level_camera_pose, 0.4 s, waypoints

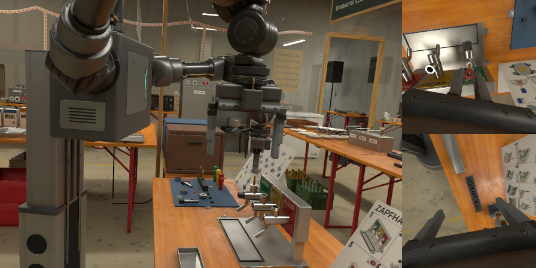R 86 118 622, 0 100 0, 100 0 8, 110. L 219 296 1215, 0 100 0, 20 0 98, 22. Base. Camera 1287, 1 15 99, 100 -7 0
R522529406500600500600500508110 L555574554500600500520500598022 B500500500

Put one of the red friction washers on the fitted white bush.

R522529406500600500600500509110 L555576554500600500520500598017 B500500499
